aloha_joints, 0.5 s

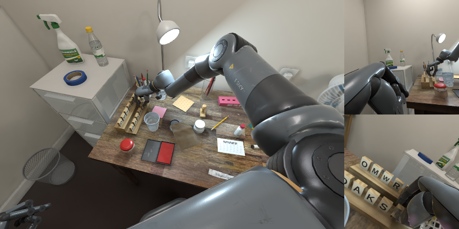R joints 89 36 -136 69 49 25 63, 673 -66 57, 2 20 -98, 55 82 17, 7, tips 16 35 123, 25 59 124, 6 59 124, -14 42 56. L joints -63 40 10 121 -26 40 88, 296 317 135, 42 -64 -64, -84 -1 -54, 0, tips 24 -44 81, 23 -47 124, 6 -44 75, -13 -40 67. Torso joints 638. Base. Head -22 52. Camera 120 -28 636, 57 -23 -79, -38 -93 0
[-1.108, 0.694, 0.181, 2.109, -0.449, 0.700, 1.529, 0.00, 0.024, -0.044, 0.081, 0.023, -0.047, 0.124, 0.006, -0.044, 0.075, -0.013, -0.040, 0.067, 1.559, 0.629, -2.368, 1.204, 0.859, 0.439, 1.093, 0.08, 0.016, 0.035, 0.123, 0.025, 0.059, 0.124, 0.006, 0.059, 0.124, -0.014, 0.042, 0.056, 0.638, 0.000, 0.000, 0.000, -0.385, 0.906]

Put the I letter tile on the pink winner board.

[-1.106, 0.693, 0.179, 2.108, -0.450, 0.701, 1.527, 0.00, 0.024, -0.044, 0.080, 0.023, -0.047, 0.124, 0.006, -0.044, 0.075, -0.013, -0.040, 0.067, 1.643, 0.556, -2.499, 1.168, 0.797, 0.471, 1.282, 0.00, 0.019, 0.048, 0.120, 0.024, 0.053, 0.122, 0.006, 0.053, 0.122, -0.013, 0.042, 0.056, 0.639, 0.000, 0.000, 0.000, -0.385, 0.906]
